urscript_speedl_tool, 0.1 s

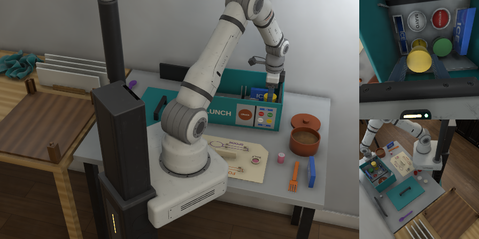R 349 1061 1503, -1 100 -1, 22 1 97, 48. Base. Camera 1177, -1 62 79, 100 1 0

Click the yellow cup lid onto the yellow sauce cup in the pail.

speedl(in_tool([-0.004, 0.003, 0.110, 0.00, 0.00, 0.00]), a=5)
rq_move(165)
set_base([0.000, 0.000, 0.00])
